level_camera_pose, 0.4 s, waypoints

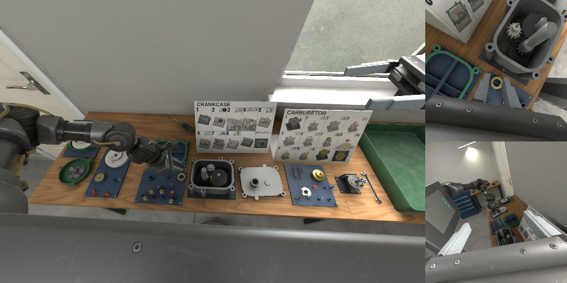R 309 201 275, -96 24 15, 18 8 98, 110. L -154 647 300, 44 89 12, 27 0 -96, 26. Base. Head 3 56. Camera 750, 0 83 56, 100 0 0
R577550319404524515518508598110 L462662325544589512527500404026 B500500500 E500500

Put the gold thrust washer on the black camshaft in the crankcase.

L459676321543588518538500407026
